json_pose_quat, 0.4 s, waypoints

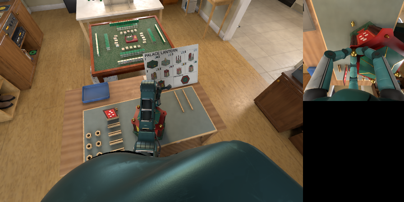R 436 -312 193, 1 0 -100, -62 78 0, 11, tips 0 -14 152, 13 8 151, -10 6 151. Base. Head -37 57. Camera 86 -42 893, 43 -33 -84, -60 -80 0
{"arm": {"position": [0.436, -0.312, 0.193], "rotation": [0.002, -0.329, 0.944, -0.002], "gripper": 0.011, "thumb": [0.000, -0.014, 0.152], "index": [0.013, 0.008, 0.151], "middle": [-0.010, 0.006, 0.151]}, "base": [0.000, 0.000, 0.000], "head": [-0.644, 0.996]}

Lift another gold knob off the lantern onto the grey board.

{"arm": {"position": [0.435, -0.312, 0.202], "rotation": [0.001, -0.330, 0.944, 0.001], "gripper": 0.000, "thumb": [0.000, 0.004, 0.143], "index": [-0.006, -0.003, 0.140], "middle": [0.007, -0.004, 0.139]}}
